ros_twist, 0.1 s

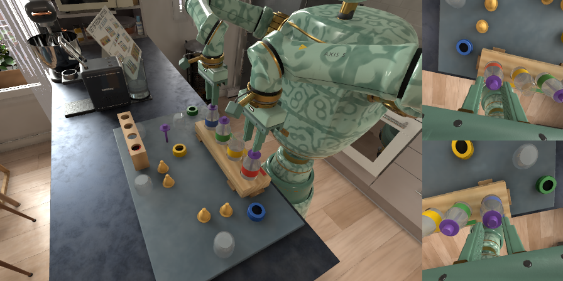R 396 -128 171, -3 0 -100, 1 -100 0, 30. L 418 129 204, 0 0 -100, 0 -100 0, 30. Base. Camera 696 418 572, -35 -63 -69, -89 46 3

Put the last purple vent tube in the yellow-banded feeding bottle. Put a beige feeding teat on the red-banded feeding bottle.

right_twist: {linear: {x: 0.188, y: -0.033, z: 0.014}, angular: {x: 0.01, y: -0.05, z: 0.00}}
right_gripper: {position: 0.030}
left_twist: {linear: {x: 0.131, y: 0.081, z: -0.165}, angular: {x: 0.00, y: 0.00, z: 0.00}}
left_gripper: {position: 0.041}
cmd_vel: {linear: {x: 0.000, y: 0.000}, angular: {z: 0.00}}
